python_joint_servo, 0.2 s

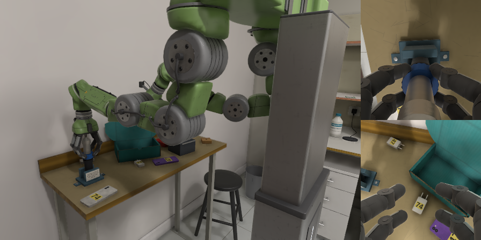R joints -24 -30 96 55 28 -105 131, 555 -14 244, 55 15 -82, 26 -97 0, 35, tips 18 -26 147, 18 25 147, -18 26 147, -18 -25 146. L joints 3 15 66 19 44 -126 127, 605 226 120, 0 0 -100, -6 -100 0, 20, tips 20 17 145, 18 -19 146, -18 -19 145, -18 17 146. Torso joints 735. Base. Camera -245 622 492, 64 -73 -25, -75 -66 2
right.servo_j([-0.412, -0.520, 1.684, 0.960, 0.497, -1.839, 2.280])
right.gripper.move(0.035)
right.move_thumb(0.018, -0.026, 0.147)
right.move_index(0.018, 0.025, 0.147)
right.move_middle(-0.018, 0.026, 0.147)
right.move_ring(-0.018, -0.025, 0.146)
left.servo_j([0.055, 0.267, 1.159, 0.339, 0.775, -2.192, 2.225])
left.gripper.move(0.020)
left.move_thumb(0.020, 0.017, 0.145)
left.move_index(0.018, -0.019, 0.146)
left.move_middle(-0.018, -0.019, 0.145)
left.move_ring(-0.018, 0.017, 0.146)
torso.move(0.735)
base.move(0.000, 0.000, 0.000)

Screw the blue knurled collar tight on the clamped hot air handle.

right.servo_j([-0.412, -0.520, 1.683, 0.960, 0.496, -1.838, 2.280])
right.gripper.move(0.034)
right.move_thumb(0.018, -0.025, 0.147)
right.move_index(0.018, 0.026, 0.147)
right.move_ring(-0.018, -0.026, 0.146)
left.servo_j([0.055, 0.270, 1.088, 0.446, 0.809, -2.252, 1.782])
left.gripper.move(0.004)
left.move_thumb(0.019, -0.013, 0.128)
left.move_index(0.018, 0.026, 0.117)
left.move_middle(-0.018, 0.023, 0.118)
left.move_ring(-0.018, -0.028, 0.116)
